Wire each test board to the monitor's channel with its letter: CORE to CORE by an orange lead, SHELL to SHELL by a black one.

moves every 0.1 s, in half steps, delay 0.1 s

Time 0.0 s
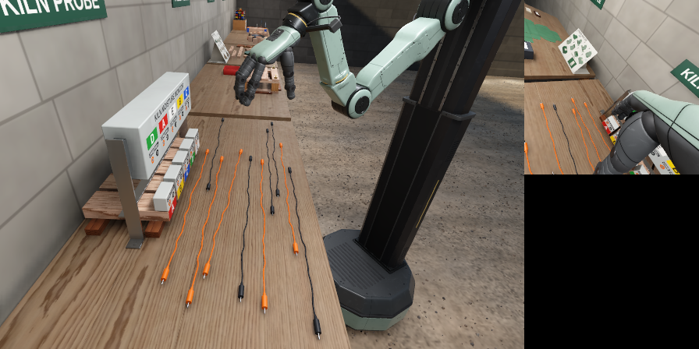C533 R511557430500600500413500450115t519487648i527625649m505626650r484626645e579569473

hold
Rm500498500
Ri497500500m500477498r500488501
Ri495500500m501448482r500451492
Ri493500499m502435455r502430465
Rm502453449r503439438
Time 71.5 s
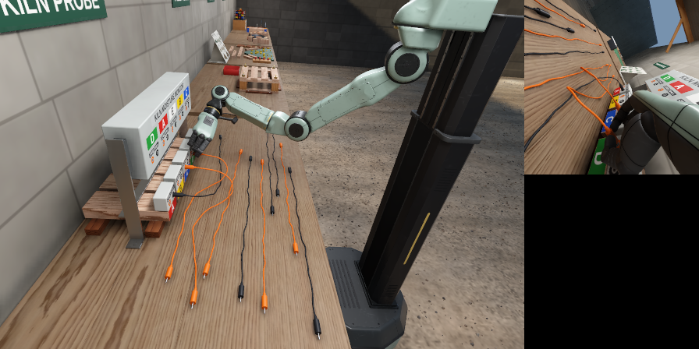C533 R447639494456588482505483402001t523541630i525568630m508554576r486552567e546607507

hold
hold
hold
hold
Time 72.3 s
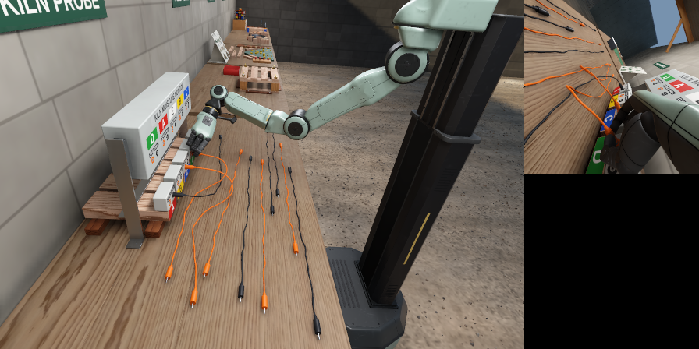C533 R446639494456588482505483402001t525541630i524568631m508554576r486552568e545606507

R510504500t499498500i500501500
R522508501t499505498i501497499m500498513r500496512
R528508499t500513494i502491495m500498510r500497509
R526506499i502490495m500500503r500499503
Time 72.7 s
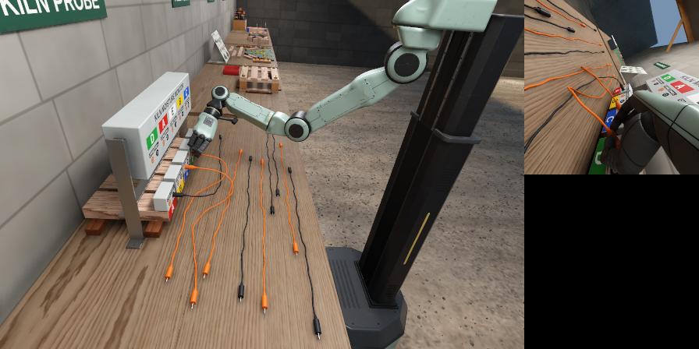C533 R448640494455588483505483402003t523540630i524569631m508553578r487551570e547609506

Rm500500496r500500497
Rt501509496i501492496r500500497
R500500498t501511495i501490495m500500496r500501497
R498500500t501508497i501493497r500501497
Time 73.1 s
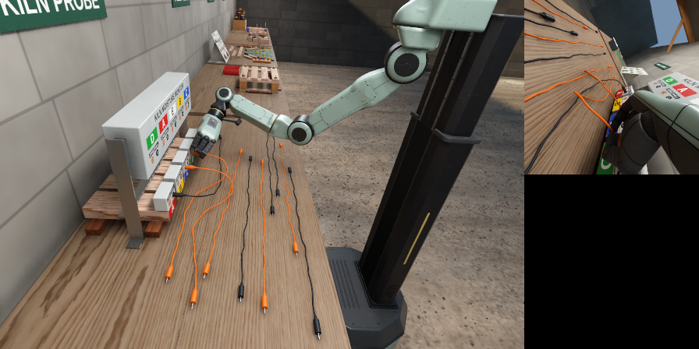C533 R451641494455588483505483402000t523545627i525566629m508552582r487549573e549611506

R492498500m500500496r500501497
R488496500t501509496m500501497r500501497
R484498498t501511495i502490495
R482502500t501513494i502488494r500501498
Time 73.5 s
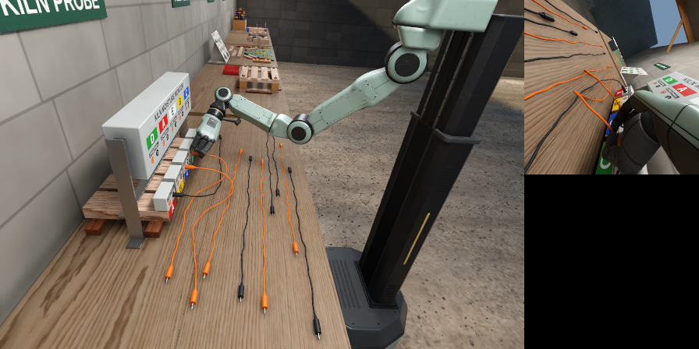C533 R450641494456588482505483402000t523546628i525566629m508553577r486550570e548610506

R480502499t501515493i503486493m500501499r500501499
R478502499t501517491i503485491
R478502497t502519490i504483490
R474500497t502519490i504483490
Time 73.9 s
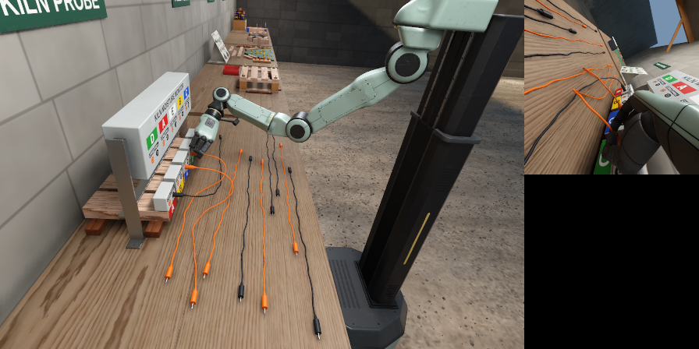C533 R448641494456588482505483402000t524546627i525565629m508554576r486552568e547609507

hold
hold
hold
R476500499
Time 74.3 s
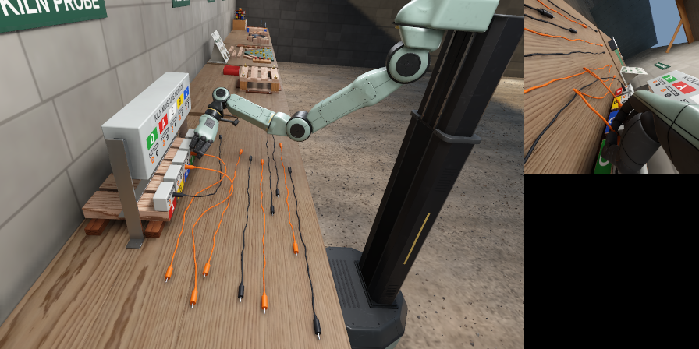C533 R448641494456588482506483402000t524546626i525565628m508554575r486552568e546608507

R476502497
R474502497
hold
R472500497
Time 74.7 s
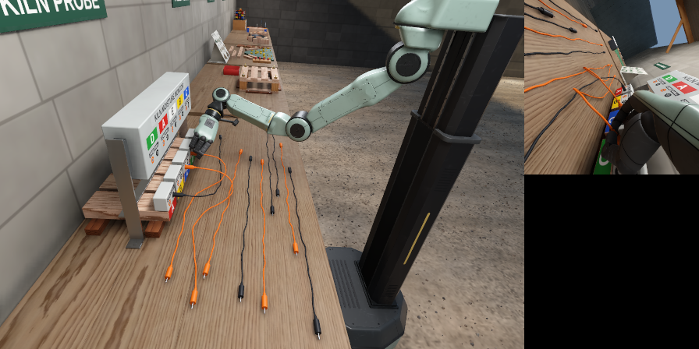C533 R448641494455588482506483402000t525546626i525565628m508554575r486552568e546608507

hold
hold
R478500497t500516493i503486493m500500501r500500501
R486500498t499506498i501496498m500499506r500498505
R492500498t498494502i499508502m500498512r500497508
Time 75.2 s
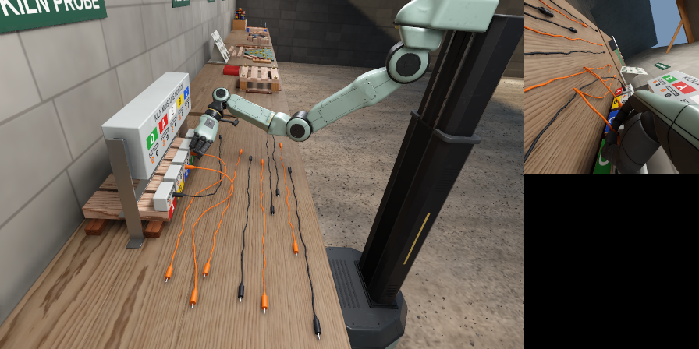C533 R448641494455588482506483402000t525546626i525565628m508554576r486552568e546608507

R500500498t497490503i498512503m500500508r500499507
R502498498t497489503i498512503m500500503r500499507
R504494498t497491502i499507501m500500503r500499505
R506490502t499497501i500501500m500499504
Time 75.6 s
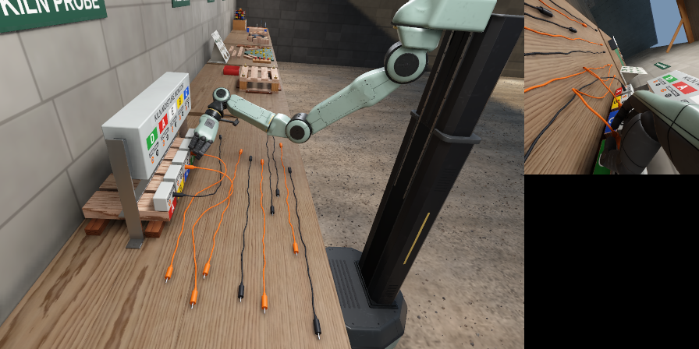C533 R448641494455588483505483402010t522536629i523577631m508553585r487549578e547609506

R508490504t500501500
R510486504500502498500
R514482504500506498500
R520482509502512500500
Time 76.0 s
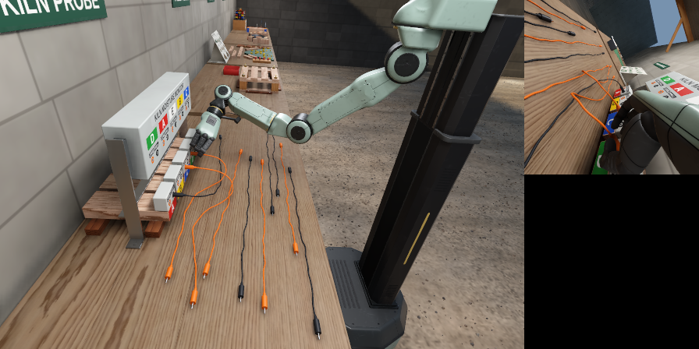C533 R450638495456588483504483401010t522536629i524577631m508552589r487548580e548610506

R526484515502518500500
R528488519502524498500
R527492525502530498500
R527496527504532498500
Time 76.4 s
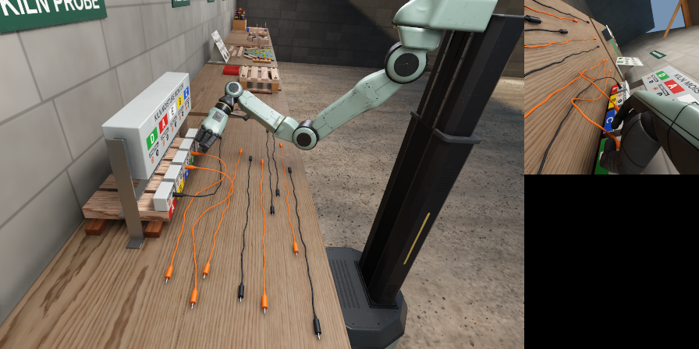C533 R456635498454589492488485402009t522536629i524577631m508552589r487548580e555616506

R529498529504534498500
R529498529502534498500
R529500527502532498500
R529500527504532498500
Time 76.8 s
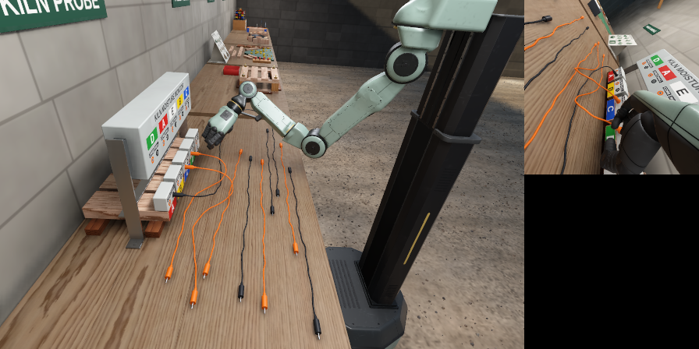C533 R462634506455589506463487408009t522536629i524577631m508552589r487548580e564623504

R529502529504534498500
R529504529504534498500
R529504529504534498500
R527504529504532498500
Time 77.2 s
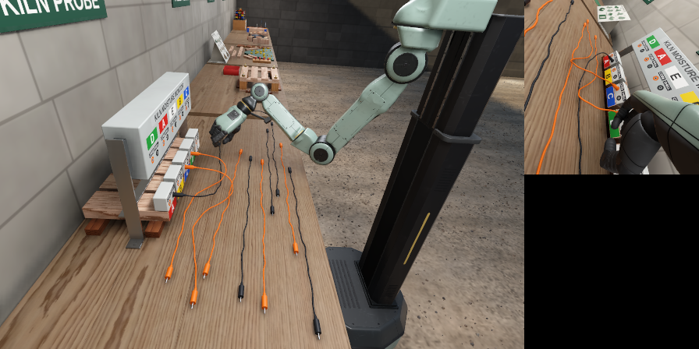C533 R469635512460590519440490420009t522536629i524577631m508552589r487548580e573629501

R527506529504532498500
R527508531504534496500
R525510529504534496500
R523510529506534498500
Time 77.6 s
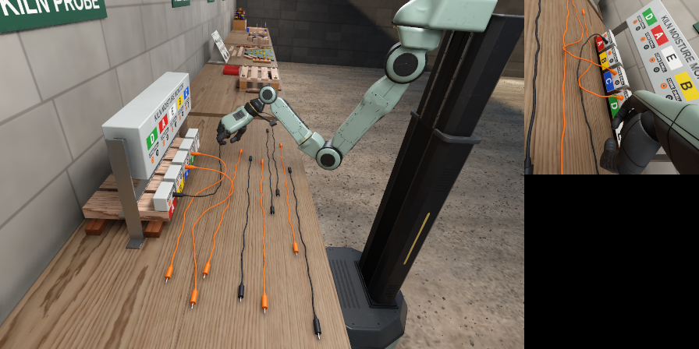C533 R475636520468590530422493438009t522536629i524577631m508552589r487548580e580633498

R523512529504534498500
R523512529504532498500
R521512531504532498500
R519514531504534498500
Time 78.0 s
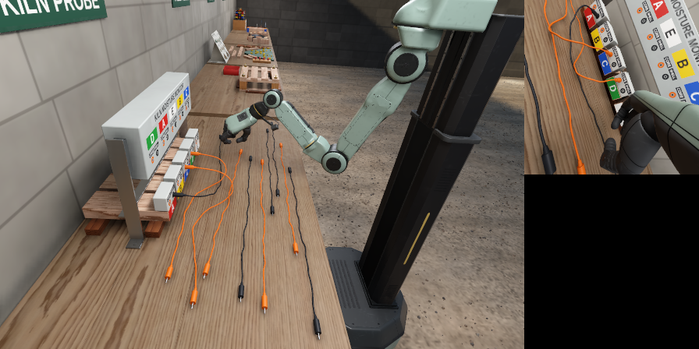C533 R481639527479589540409496460009t522536629i524577631m508552589r487548580e585635495

R517516528504534498500
R515516528506532498500
R515516530506532498500
R511516526504530498500
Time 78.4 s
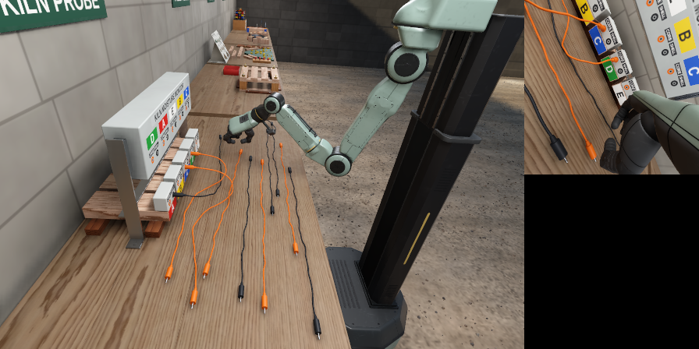C533 R485643534491588546401498484009t522536629i524577631m508552589r487548580e588636492

R509514522502526498500
R506510516502518498500
R504506510502510498500
hold
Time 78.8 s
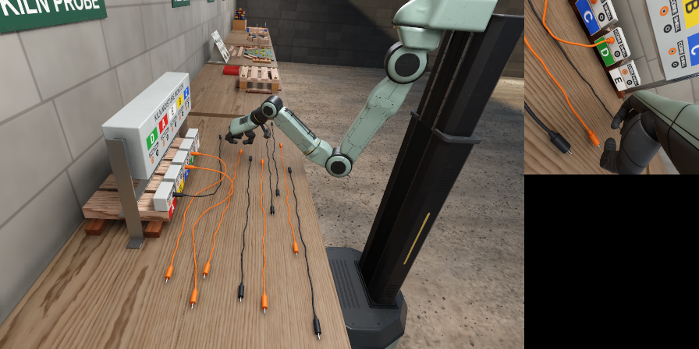C533 R488645538500588548400500501009t522536629i524577631m508552589r487548580e588636491

R500502500
hold
R500500500
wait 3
R502518500500502500500
R502538502500504500500
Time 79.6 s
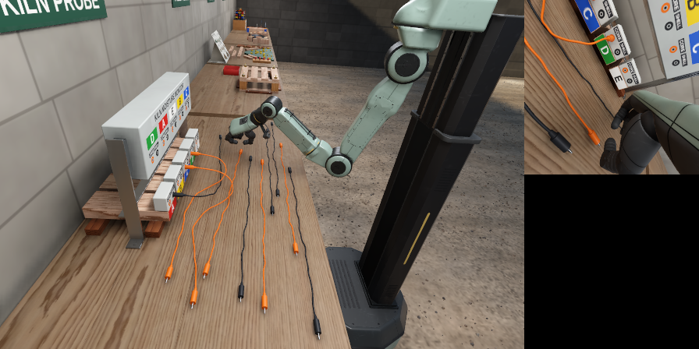C533 R488646539501587549400500502009t522536629i524577631m508552589r487548580e588636491

R504548502500506500500
R504548500t500501500i500498500
R502538500500502500500t500504500i500495500
R500522500
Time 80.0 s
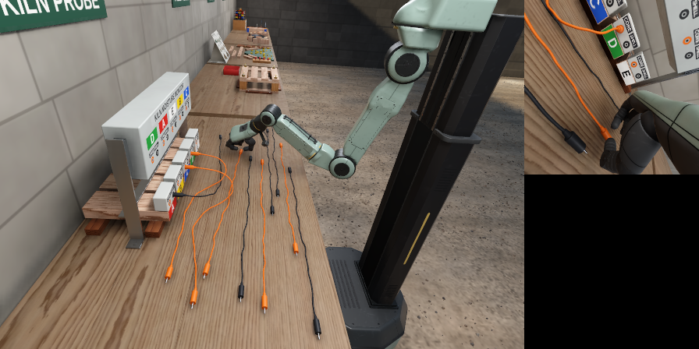C533 R489655539503587548400500505009t522536629i524576631m508552589r487548580e592638490

R500510500i500495500
Rt500502499i500495500
hold
Rt500503500i500495500
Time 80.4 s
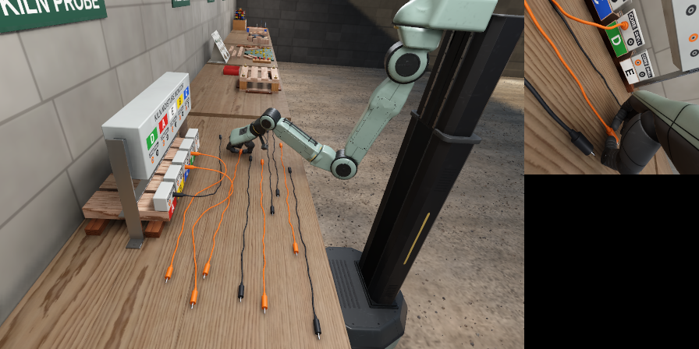C533 R488657539503587549400500506003t522540629i524571630m508552589r487548580e593638490

Rt500501499i500498499
Rt501506497i501494497m500500497r500501497
Rt502511494i502490494m500500496r500500496
Rt502512494i502488494
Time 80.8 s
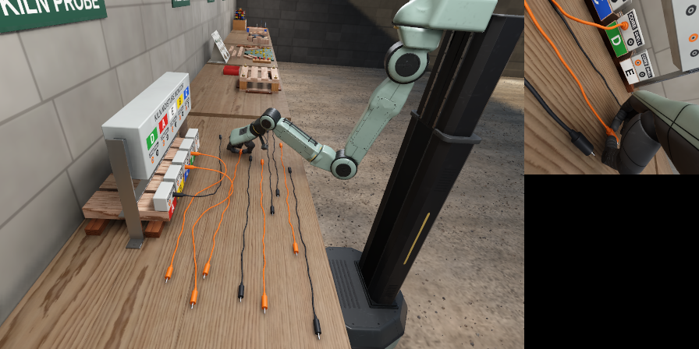C533 R488657539503587549400500506001t522541628i524569630m508552588r486548579e593638490

Rt502513494m500500496r500500497
R502502500t501512495m500500496r500500497
R502496500t501511495i502489495m500500496r500500497
R502484500m500500496r500501497
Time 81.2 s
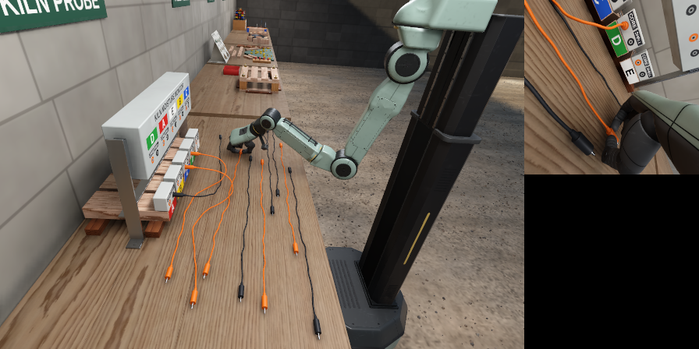C533 R488657539503587549400500506000t522541628i524569630m508552583r486549574e593638490

R500470498500496500500t502509496i502491496m500500496r500501497
R500458496500490502500t501505497i501495497r500501497
R502454494498484502500t501504498i501496498m500501497r500501497
R500456492496476502500r500501497
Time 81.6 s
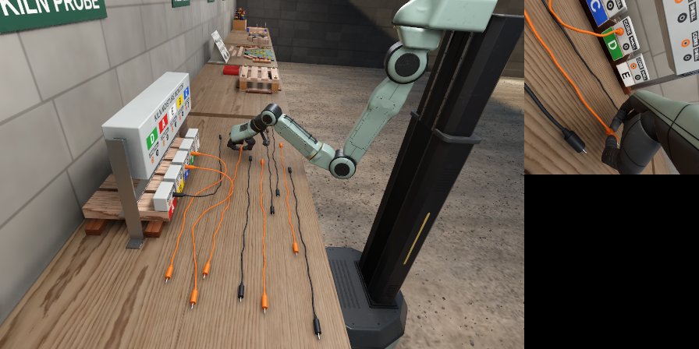C533 R488652539501587549400499502000t522541629i525569631m508552578r486549571e592637490

R496462490496470502500m500501498r500501498
R492470488496468502500t501506497i501495497m500501499r500502499
R488476488496468502500t501507497i501494497
R482478488496466502500t501508496i501493496
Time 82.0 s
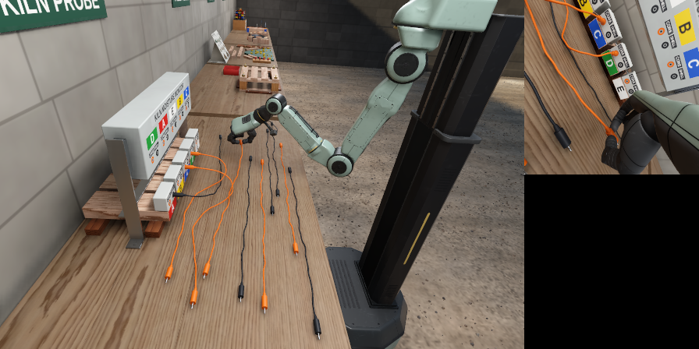C533 R487643536489589545402498481001t522541628i525569630m508554576r486551568e590637493

R478480489496466502500t501509496i501492496
R474486489494466500500t501510495i501491495
R472488489494466502500
R468492489494466502500t502511495i502490495
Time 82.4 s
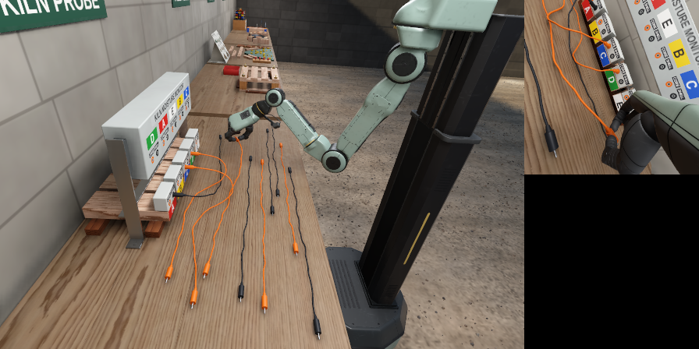C533 R482639533477590538410496456001t522541628i524569630m508554576r486552568e585634498

R466494489496466502500
R464494489496466502500
R464496489494466502500
R464498489494466502500
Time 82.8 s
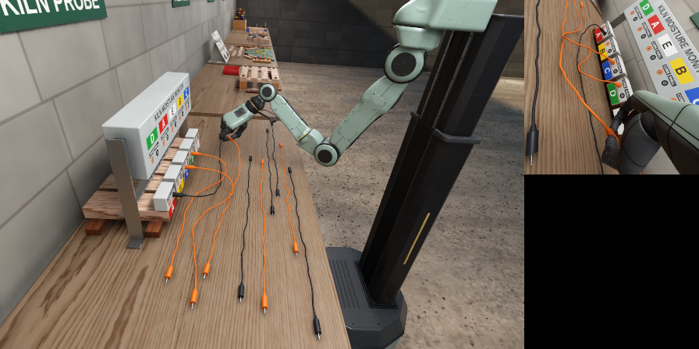C533 R474637530467590528425493434001t522541629i525569631m508554576r486552568e578631503

R466500491496468502500
R466500489496468502500
R466500489494466504500
R468498489494466504500
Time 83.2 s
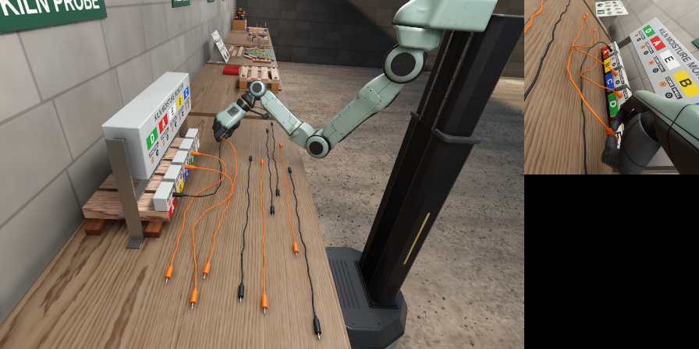C533 R466637527460591515444490418001t522541629i525569631m508554576r486552568e569625509

R472498491496466502500
R476498489496466502500
R478498489496466502500
R484498490496466502500
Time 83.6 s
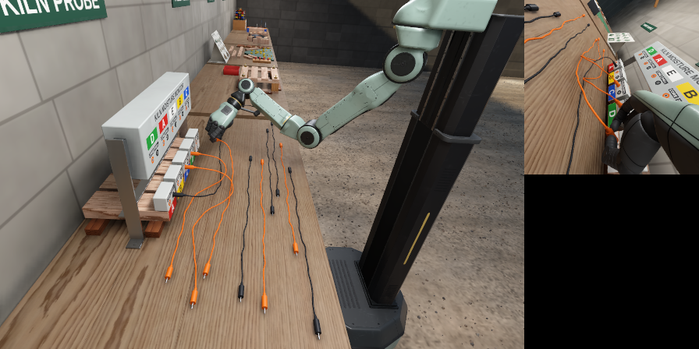C533 R460637524456590501468486406001t522541629i525569631m508554576r486552568e560617514

R486496490496468502500
R486498492496472502500
R484502494496476502500
R480508495498484500500t502509496i502491495
